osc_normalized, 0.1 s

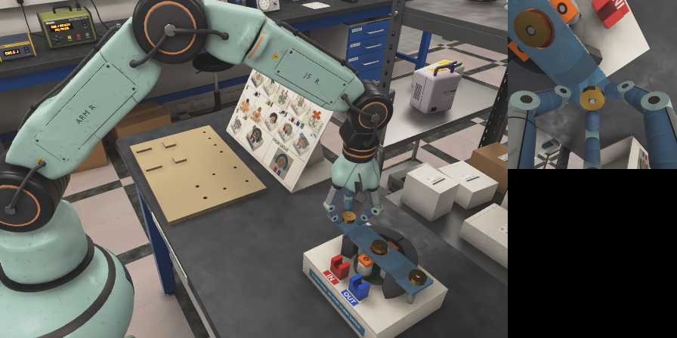R 456 -357 139, 0 0 -100, -12 99 0, 34, tips 0 -25 146, 21 12 147, -22 12 146. Base. Camera -112 -650 691, 58 58 -58, 70 -72 -3

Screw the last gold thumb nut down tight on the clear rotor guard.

[0.000, -0.001, -0.003, 0.000, 0.000, 0.275, 0.64, 0.000, 0.000, 0.000, 0.000, 0.000, 0.000, 0.000, 0.000, 0.000, 0.000, 0.000, 0.000]
